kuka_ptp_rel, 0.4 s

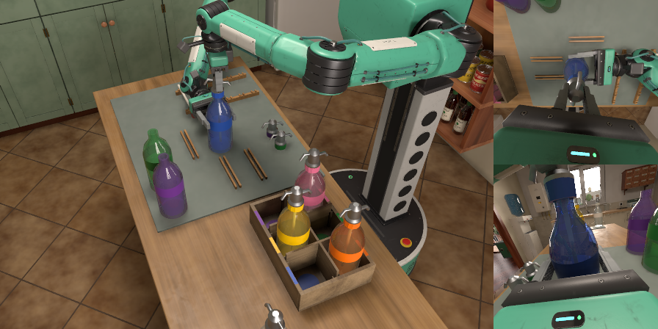R joints 83 37 -123 82 30 57 -139, 602 -69 121, -5 100 1, 100 5 1, 78. L joints 101 6 -97 80 -79 87 60, 598 -76 252, 1 0 -100, -22 -98 -1, 27. Torso joints 702. Base. Camera 979 984 1055, -28 -64 -71, -91 42 -2

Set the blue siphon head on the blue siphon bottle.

R: PTP_REL {A1 0.04, A2 0.04, A3 0.00, A4 0.15, A5 0.00, A6 -0.11, A7 -0.05}
R: GRIP(67.6)
L: PTP_REL {A1 -0.49, A2 0.18, A3 1.56, A4 -0.04, A5 -0.75, A6 1.50, A7 -23.27}
L: GRIP(0.0)
